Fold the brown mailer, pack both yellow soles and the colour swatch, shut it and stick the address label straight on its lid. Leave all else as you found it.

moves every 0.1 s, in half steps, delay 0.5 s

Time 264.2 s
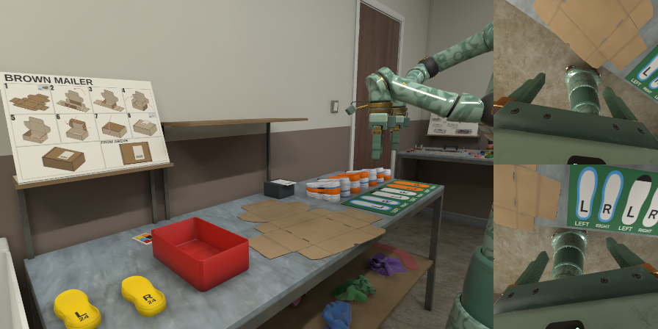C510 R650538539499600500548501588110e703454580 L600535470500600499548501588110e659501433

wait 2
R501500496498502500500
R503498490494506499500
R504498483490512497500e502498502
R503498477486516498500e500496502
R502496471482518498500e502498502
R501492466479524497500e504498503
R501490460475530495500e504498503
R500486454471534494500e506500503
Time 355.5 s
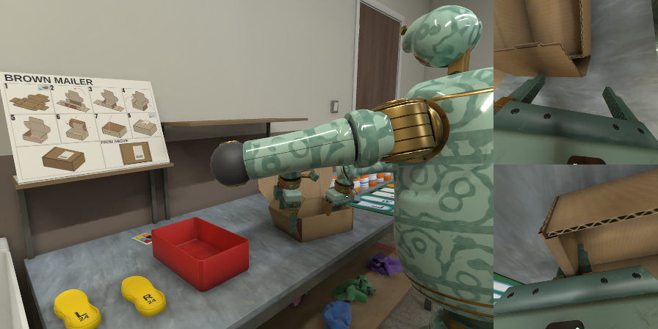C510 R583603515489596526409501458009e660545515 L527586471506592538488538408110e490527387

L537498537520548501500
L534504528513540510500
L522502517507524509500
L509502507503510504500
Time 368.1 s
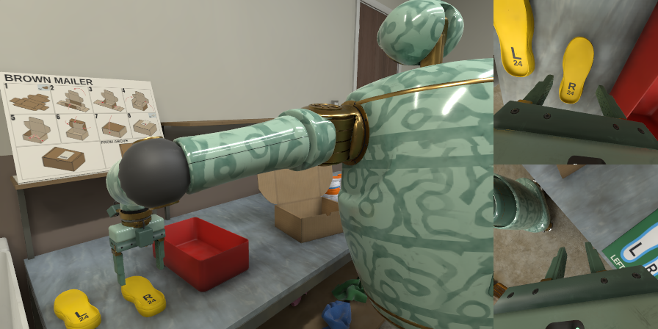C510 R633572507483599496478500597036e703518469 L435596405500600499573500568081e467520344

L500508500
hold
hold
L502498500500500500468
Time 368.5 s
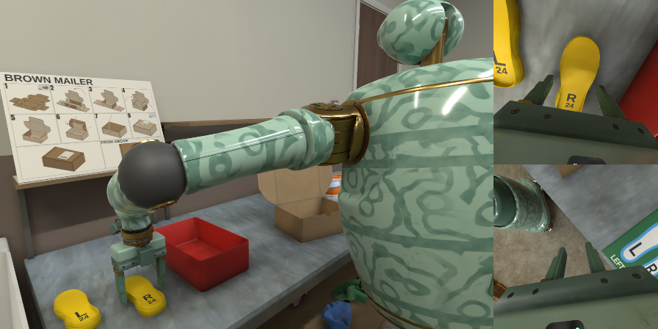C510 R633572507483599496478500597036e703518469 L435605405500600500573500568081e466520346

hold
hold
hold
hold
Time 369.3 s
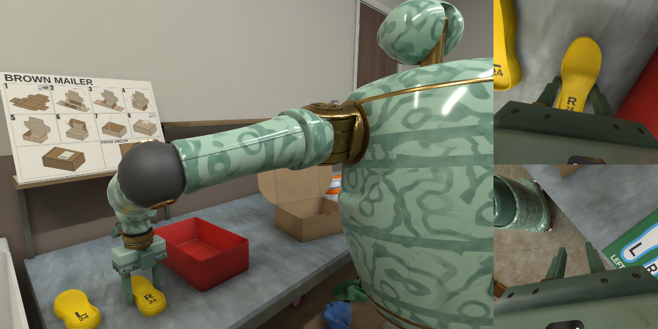C510 R633572507483599496478500597036e703518469 L435606405500600500573500568055e465520347

L502416486e515488478
L514438502498510500500
L535462520498524500500
L560474540500540500500
L584478557500554498500e486496518
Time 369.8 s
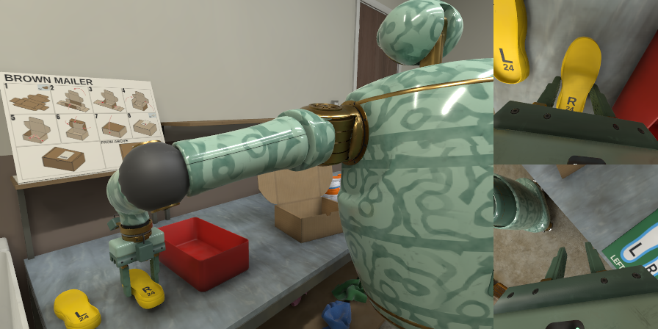C510 R634572507483599496478500597036e703518469 L435593402500600501573499568055e469520341

L606482573500568498500e476498535
L620484585500578500500e465494557
L635484593500584500500e455488587
L640486594500584498500e451482613
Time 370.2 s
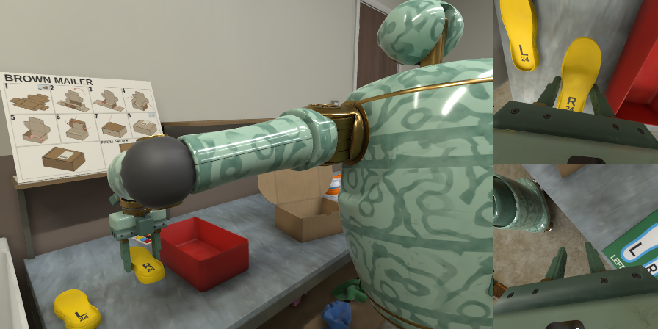C510 R633572507483599496478500597036e703518469 L440584405499600500581500559055e469517340

L620490581500570498500
L593494564500552498500
L580494556502544498500
L582494558502544498500
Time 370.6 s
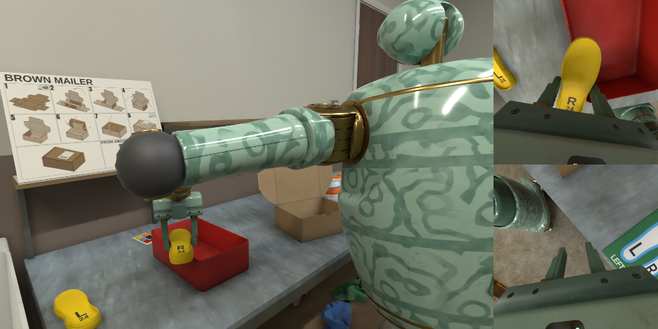C510 R633572507484599496478500597036e703518469 L463580421499600500599501510055e462516352

L603494575500554500500e501476647
L625494594500562500500e522472683
L630494600502556500500e544474682
L625496594502544498500
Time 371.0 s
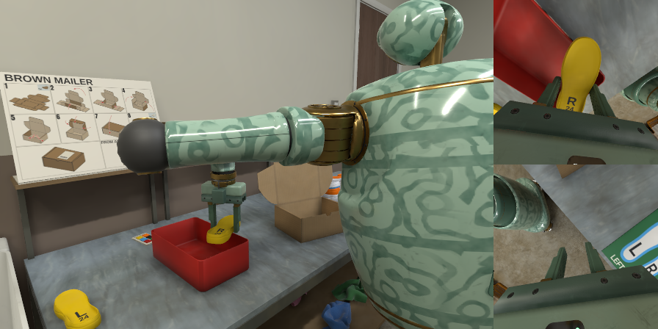C510 R633572507484599496478500597036e703518469 L488578439500600500591500460055e455512376

L615498594502532498500
L609502594502524498500
L610508602502518498500
L609510607502516500500
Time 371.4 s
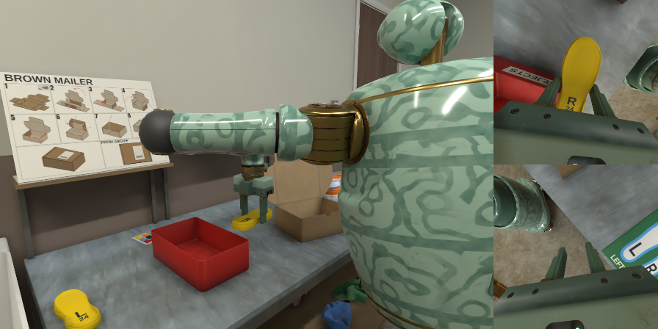C510 R633572507484599496478500597036e703518469 L509577455499600499571500429055e460507412

L602512601504514499500
L589512591504510499500
L564508570504508499500
L543504547
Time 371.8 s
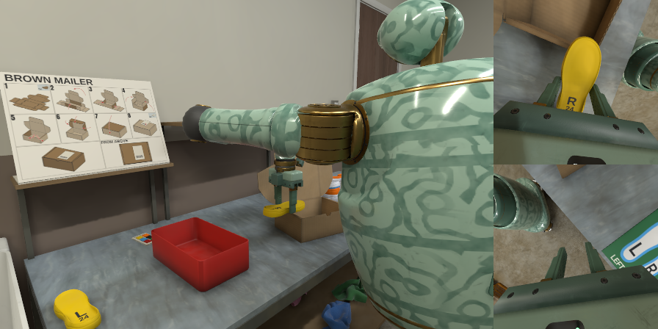C510 R633572507484599496478500597036e703518469 L537578478500600499551499414055e478507440

L519502524
L503500510502500498500
hold
hold
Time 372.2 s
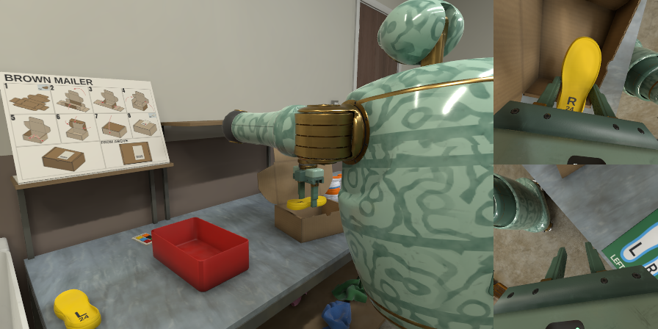C510 R634572507484599496478500597036e703518469 L556581497499600499543500410055e499511455

hold
hold
L498498498
hold
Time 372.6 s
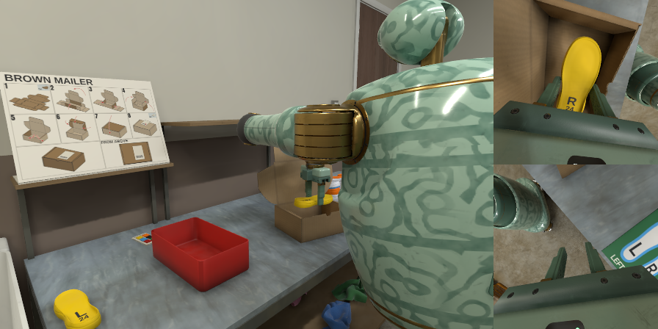C510 R633572507483599496478500597036e703518469 L559581500500600500542500409055e502512457

hold
hold
L498516500
L498536502
L498560502
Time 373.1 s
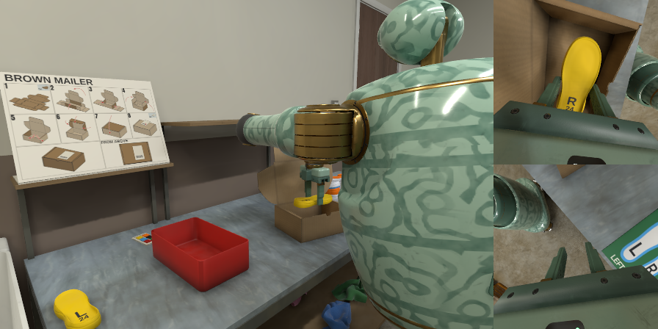C510 R634572507483599496478500597036e703518469 L558581500500600500542500409055e502512456

L498572502
L496574503
L498566502
L500550500
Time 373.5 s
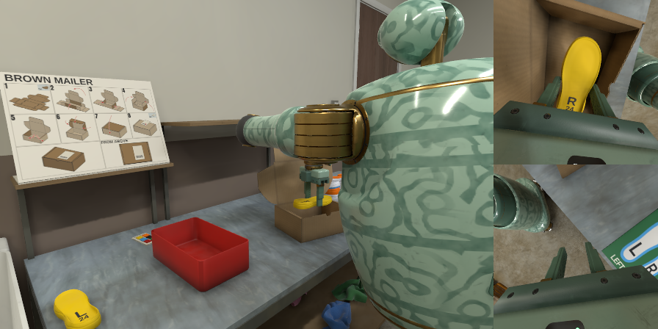C510 R634572507483599496478500597036e703518469 L558585500500600500542500409055e503514457

L500532500500498502516
L500514498
L500504498
hold
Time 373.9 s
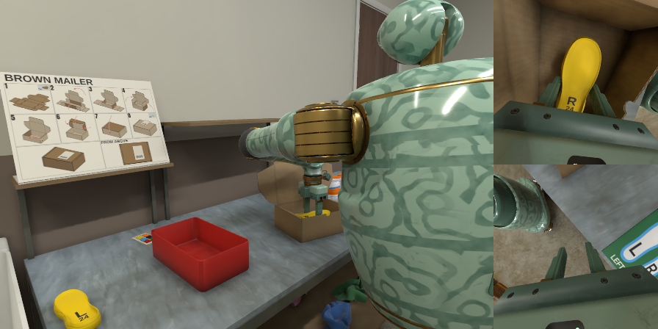C510 R633572507483599496478500597036e703518469 L558600501501600500542499409055e505524456

hold
hold
L500472500
L498440498
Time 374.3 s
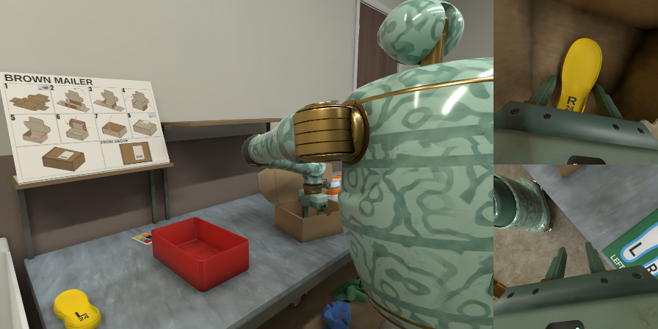C510 R633572507483599496478500597036e703518469 L558605501500600500543500410071e506527456

L494408497
L485392492e471426496
L465404478
L442430459500498500505
L423460434500492498500
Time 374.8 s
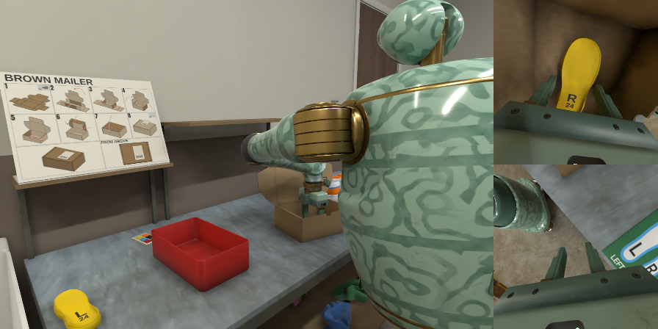C510 R634572507483599496478500597036e703518469 L557596501500600500543500410071e505523456

L411482409498488498505
L403492392498484500500
L398496384498480500500
L395496393498478500500
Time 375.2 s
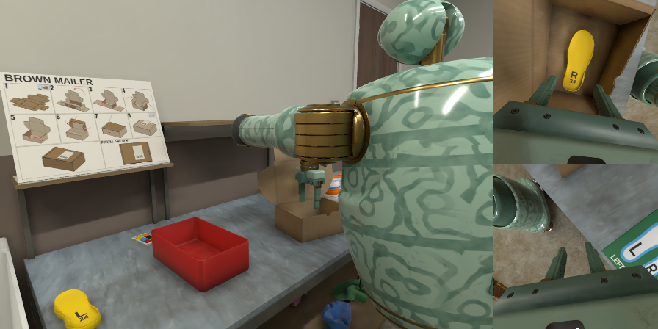C510 R634572507483599496478500597036e703518469 L548578495500600501544501410076e495510453

L393500405496476501500
L385500412496472501500
L380502413498466500500
L371502412498458500500
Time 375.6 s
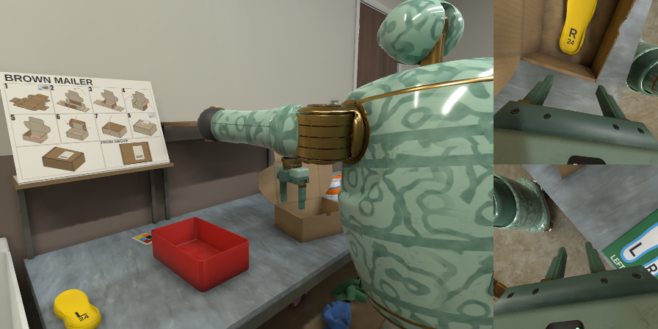C510 R634572507483599496478500597036e703518469 L530577475500600502553501415081e472507434

L365502411498454500500
L361502410498450502500
L357502408498446502500
L355502408498442500500e532522365
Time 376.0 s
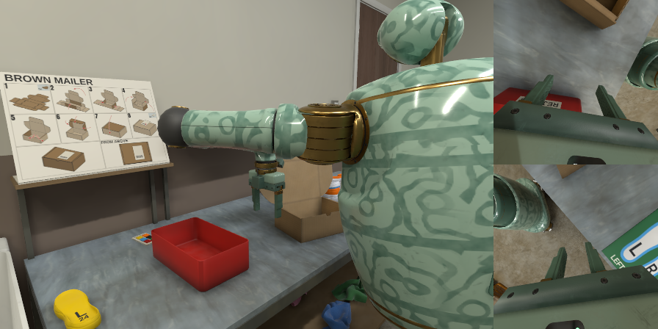C510 R633572507483599496478500597036e703518469 L503577454501600501573500431081e457508404

L353504409498440500500e534522389
L353504411498440502500e535522413
L357502412498440502500e530514438
L362502415498440502500e522508457
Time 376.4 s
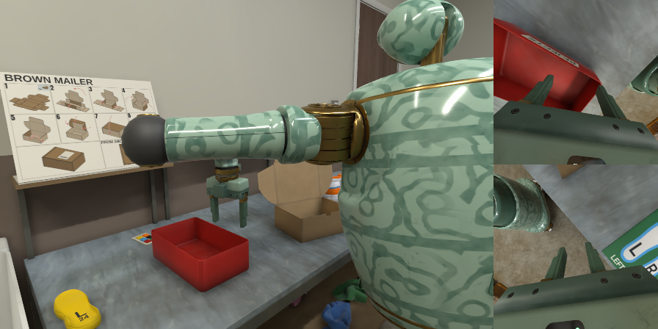C510 R633572507483599496478500597036e703518469 L477577437500600501591500458081e457512368

L368502419498440500500e513506476
L377502424498444500500e505504491
L384502431498448502500e497502504
L395502437498452502500
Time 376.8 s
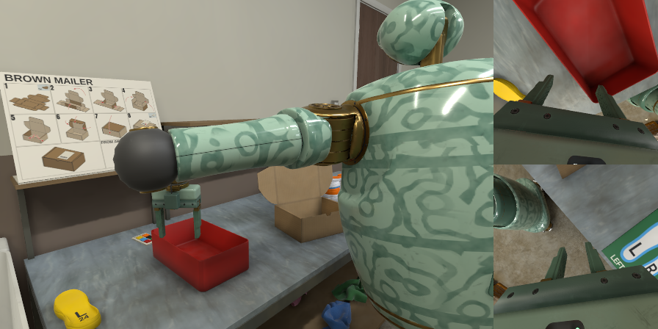C510 R633572507483599496478500597036e703518469 L443577417501600501600499506081e464517348

L408500446498456502500
L423500454498464502500
L438500462499470504500
L456500474499478504500
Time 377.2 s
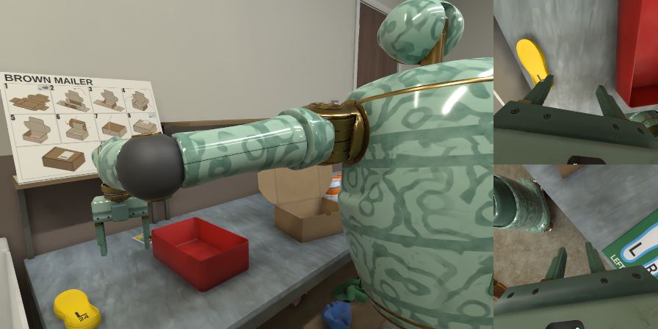C510 R633572507483599496478500597036e703518469 L421578403501600501591499540081e465518346

L474500483500486502500
L487498492
hold
hold
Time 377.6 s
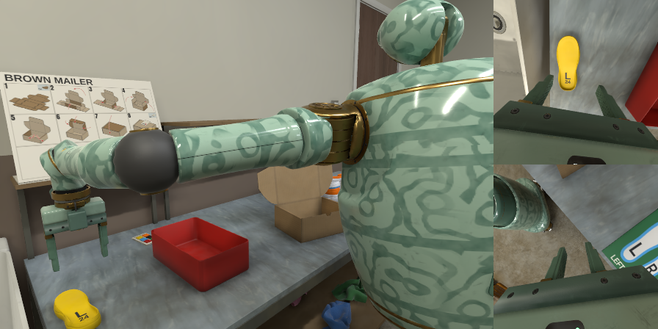C510 R633572507483599496478500597036e703518469 L404578393501600500576499565081e462516351

hold
L504526499498496500500e500508498
Re500504500 L506552499498492500500e500512502
L506572501500490500500
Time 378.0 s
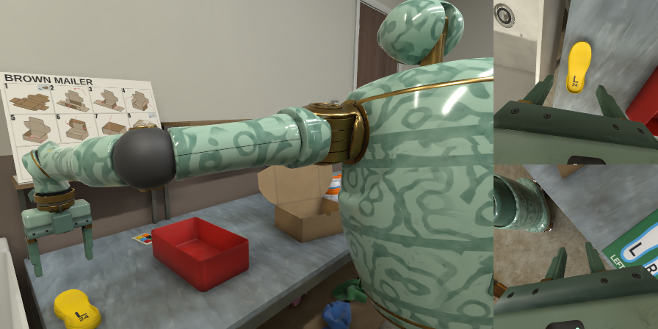C510 R633572507483599496478500597036e703518469 L401578391500600501573499568081e462515353

L506580501502492500500
L506574499500496500500
L502560500500498502500
L500544498
L500532498
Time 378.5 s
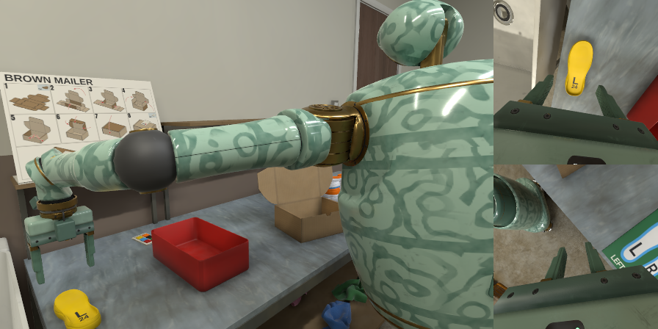C510 R633572507483599496478500597036e703518469 L402588392500600500569500572081e461517354

L500522500
L500516498
L500508500
hold
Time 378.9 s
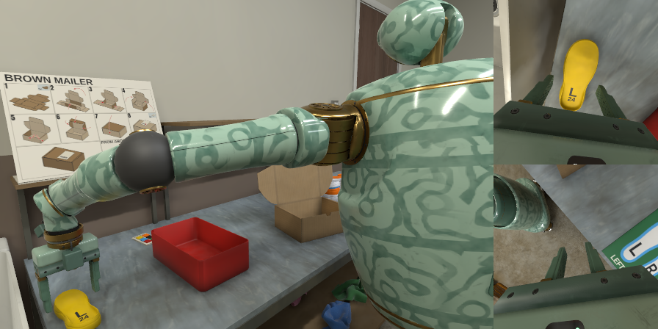C510 R633572507483599496478500597036e703518469 L403602392500600500568500574081e460518358

hold
L500498498500500500468
hold
L500500500e499492504
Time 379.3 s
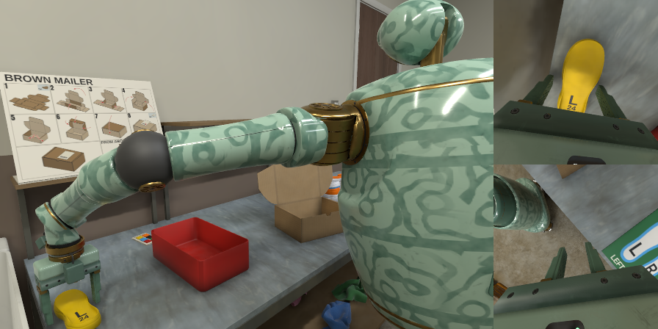C510 R633572507483599496478500597036e703518469 L403606392500600500568500574081e459518360

hold
hold
hold
hold
